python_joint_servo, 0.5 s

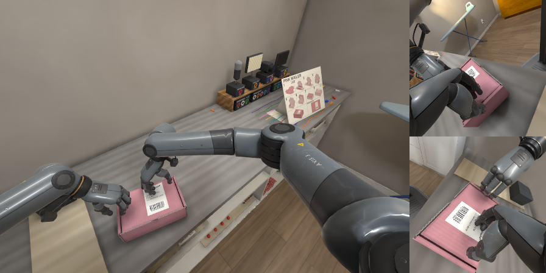R joints 71 31 -78 82 92 -62 -36, 551 25 898, -1 -27 -96, -11 96 -27, 52, tips 17 13 123, 27 83 124, 6 80 124, -16 81 121. L joints 36 66 -48 110 97 -62 -54, 488 181 904, 1 5 -100, 5 100 5, 21, tips 17 -28 124, 25 -66 125, 6 -66 124, -14 -66 121. Torso joints 712. Base. Camera 128 -25 1476, 73 -22 -65, -29 -96 0
right.servo_j([1.238, 0.538, -1.354, 1.428, 1.613, -1.088, -0.621])
right.gripper.move(0.052)
right.move_thumb(0.017, 0.013, 0.123)
right.move_index(0.027, 0.083, 0.124)
right.move_middle(0.006, 0.080, 0.124)
right.move_ring(-0.016, 0.081, 0.121)
left.servo_j([0.624, 1.154, -0.831, 1.922, 1.700, -1.090, -0.949])
left.gripper.move(0.021)
left.move_thumb(0.017, -0.028, 0.124)
left.move_index(0.025, -0.066, 0.125)
left.move_middle(0.006, -0.066, 0.124)
left.move_ring(-0.014, -0.066, 0.121)
torso.move(0.712)
base.move(0.000, 0.000, 0.000)

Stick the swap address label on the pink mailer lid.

right.servo_j([1.237, 0.514, -1.370, 1.393, 1.611, -1.100, -0.627])
right.gripper.move(0.059)
right.move_index(0.027, 0.082, 0.125)
right.move_middle(0.006, 0.095, 0.126)
right.move_ring(-0.016, 0.082, 0.121)
left.servo_j([0.637, 1.139, -0.869, 1.894, 1.694, -1.068, -0.966])
left.move_index(0.025, -0.065, 0.124)
left.move_middle(0.006, -0.066, 0.125)
torso.move(0.710)
